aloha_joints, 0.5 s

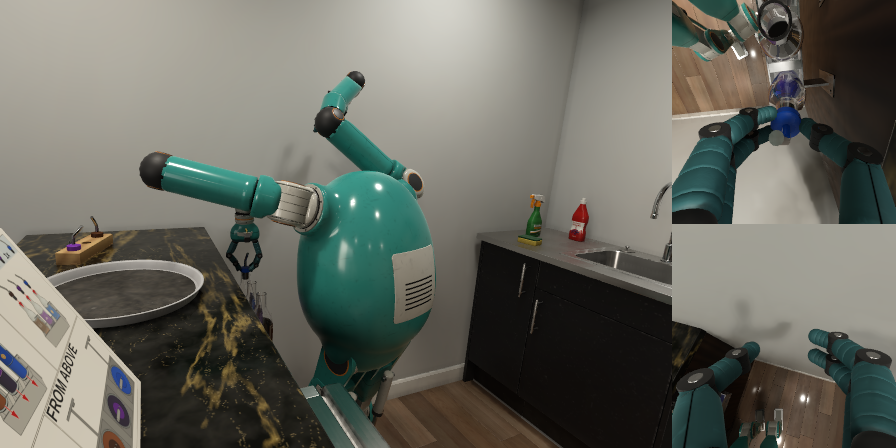R joints 158 -15 101 102 81 95 -144, 439 -240 1391, 68 0 -73, -1 -100 -1, 50, tips 0 -34 146, 12 33 147, -12 33 147. L joints 96 74 -90 136 -89 70 143, 312 185 942, 0 -4 -100, 48 87 -4, 22, tips 0 24 144, 12 -15 146, -12 -15 146. Torso joints 484. Base. Camera -767 849 1373, 70 -69 -22, -69 -72 5
[1.672, 1.291, -1.571, 2.380, -1.554, 1.228, 2.489, 0.17, 0.000, 0.024, 0.144, 0.012, -0.015, 0.146, -0.012, -0.015, 0.146, 2.758, -0.257, 1.762, 1.784, 1.415, 1.655, -2.515, 0.40, 0.000, -0.034, 0.146, 0.012, 0.033, 0.147, -0.012, 0.033, 0.147, 0.484, 0.000, 0.000, 0.000]

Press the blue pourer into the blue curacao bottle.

[1.663, 1.276, -1.574, 2.370, -1.566, 1.224, 2.485, 0.06, 0.000, 0.015, 0.142, 0.012, -0.008, 0.144, -0.012, -0.008, 0.144, 2.757, -0.258, 1.763, 1.785, 1.415, 1.654, -2.515, 0.40, 0.000, -0.034, 0.146, 0.012, 0.033, 0.147, -0.012, 0.033, 0.147, 0.484, 0.000, 0.000, 0.000]
